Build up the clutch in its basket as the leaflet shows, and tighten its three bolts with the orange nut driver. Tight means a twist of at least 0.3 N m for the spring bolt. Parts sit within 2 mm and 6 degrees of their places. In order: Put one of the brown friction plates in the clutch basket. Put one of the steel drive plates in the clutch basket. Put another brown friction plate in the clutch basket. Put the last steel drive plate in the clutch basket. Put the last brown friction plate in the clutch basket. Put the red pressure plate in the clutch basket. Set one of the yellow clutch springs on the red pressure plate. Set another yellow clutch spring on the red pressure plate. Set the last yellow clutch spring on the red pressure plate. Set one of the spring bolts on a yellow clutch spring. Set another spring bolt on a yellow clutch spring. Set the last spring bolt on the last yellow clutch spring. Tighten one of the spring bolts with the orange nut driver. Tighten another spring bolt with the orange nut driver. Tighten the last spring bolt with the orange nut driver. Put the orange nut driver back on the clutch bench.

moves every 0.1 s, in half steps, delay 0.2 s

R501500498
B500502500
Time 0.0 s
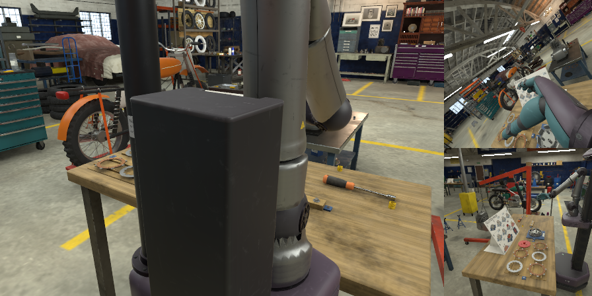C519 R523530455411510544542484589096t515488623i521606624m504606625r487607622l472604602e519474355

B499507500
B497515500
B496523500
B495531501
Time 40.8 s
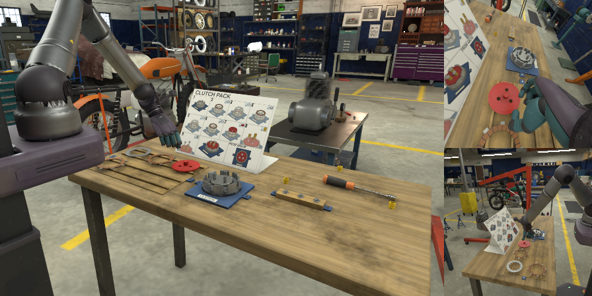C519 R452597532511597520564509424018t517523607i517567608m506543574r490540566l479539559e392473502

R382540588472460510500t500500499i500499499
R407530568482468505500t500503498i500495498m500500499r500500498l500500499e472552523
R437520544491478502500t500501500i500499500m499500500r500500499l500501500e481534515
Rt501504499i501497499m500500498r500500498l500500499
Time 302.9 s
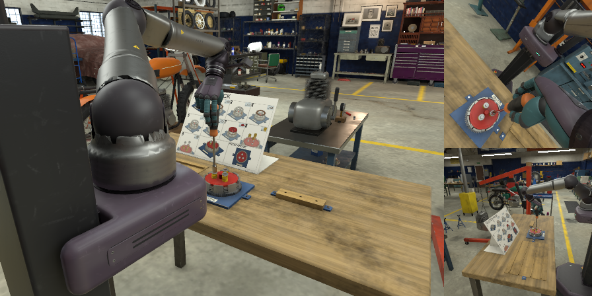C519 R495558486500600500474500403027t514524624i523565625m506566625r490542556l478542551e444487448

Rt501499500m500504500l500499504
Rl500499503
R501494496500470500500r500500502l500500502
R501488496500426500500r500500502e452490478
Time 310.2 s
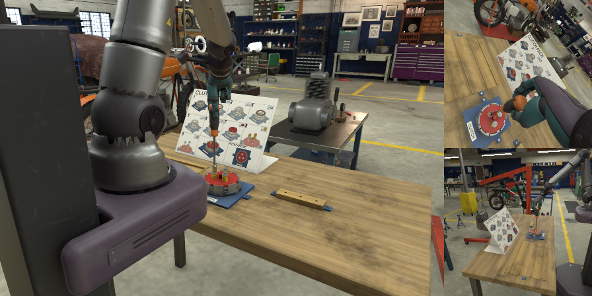C519 R495552486500600500496500600024t512527624i525566625m506566625r490543556l478542551e481443394

R501500498501562498500e417498513
R501500496501562498500
R503500497500562500500e411508518
R501500496500564500500t515539481
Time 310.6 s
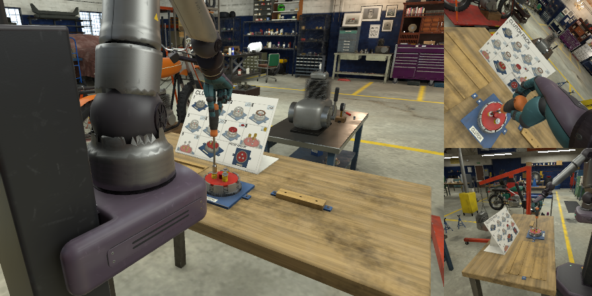C519 R495552486500600499529501596024t512527624i524566625m506566625r490543556l478542551e469442396

R503500497501570498500e394522527
R503500497501576498500
R503498497501582498500
R503498497501584498500
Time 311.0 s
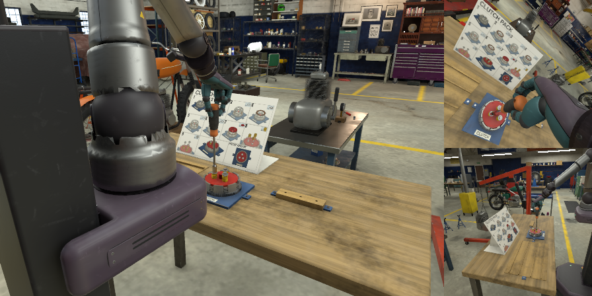C519 R495552486499600499559501581024t512527624i524566625m506566625r490543556l478542551e455443399

R503498497499584498500t517540481
R501498496499570498500
R501498496501546498500
R501498496501526498500t520540481
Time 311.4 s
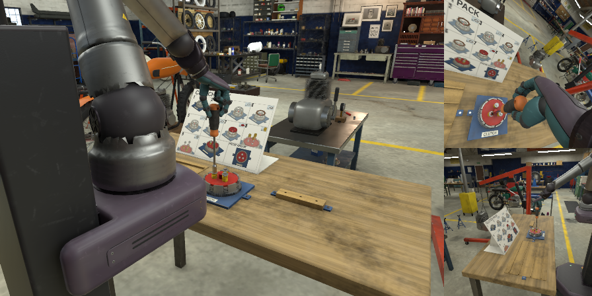C519 R495552486499600500587501549023t510527624i524565625m507567625r490543556l478542551e439449405

hold
hold
hold
hold
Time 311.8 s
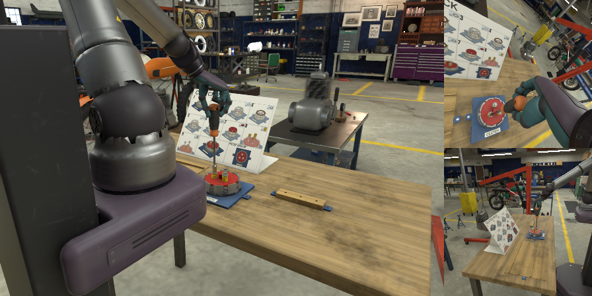C519 R495552486500600500593500536023t509527624i524565625m507567625r490543556l478542551e433453408

Rt512522494i497491497m499488496
Rt500499500i500499500m500499500
Rt500498500i500502500m500502500
Rt501497500i501505500m500504500
Rt504493500i500509500m500508499r500499502l500499501
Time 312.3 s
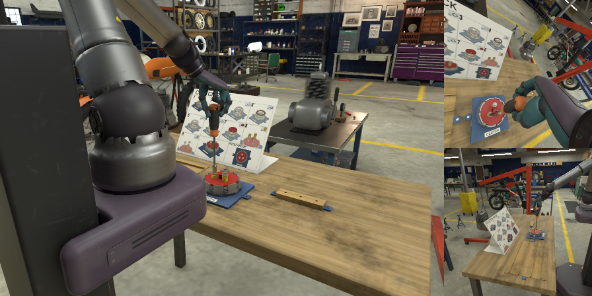C519 R495551486500600500593500536025t508526624i524565625m507567626r490543556l478542551e433453408

Rt506494500i499509500m500505499r500498506l501497503
Rt505497501i499503501m500502500r500499504l500499504
Rr500497504l500499503
Rt502501500r500499505l500501504
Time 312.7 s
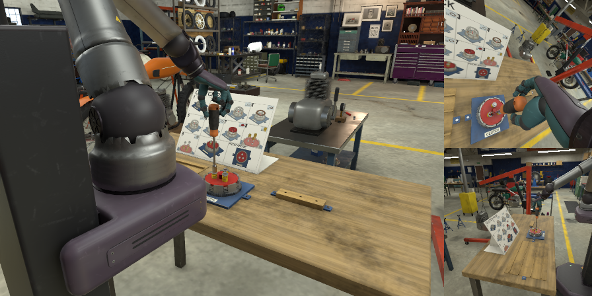C519 R495551486500600500594500535039t511520624i524573625m507574625r490542558l478541552e432453408

Rt501501500i500499500l501499504
Rt501501500r500501503l501499504
Rr500500502
hold
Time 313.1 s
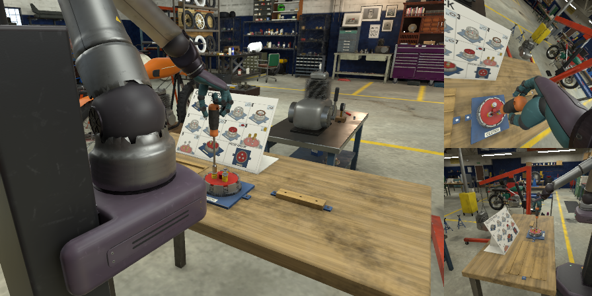C519 R495551486500600500594500534038t515520624i524573626m507574625r490540564l478540557e432453408

hold
R502504499499458502500
R502512499499418502500
R503512497499402502500
R501508496502414501500
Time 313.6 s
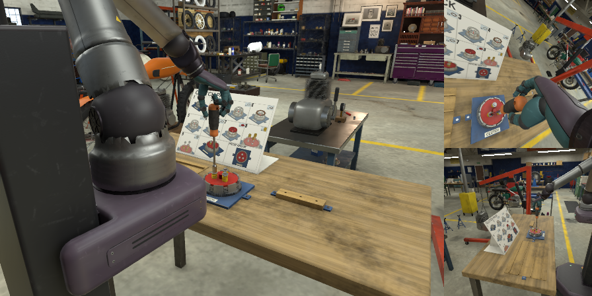C519 R495552486500600500592500538038t515520624i524573626m507574626r490540566l479539560e433453408

R499504498502430499500e591470473
R497502497502442499500
R499502498502448501500e582482483
R501502496502450501500
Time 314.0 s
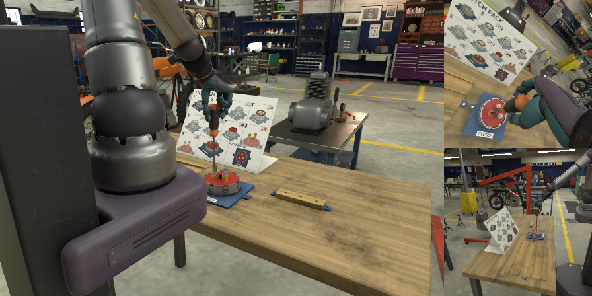C519 R495554486499600499564501577038t515520624i524573626m507574626r490540566l479539560e451445402

R503502497502450501500e592490484
R502502499502450501500
R501502498502450501500e593500482
R501502498502450501500
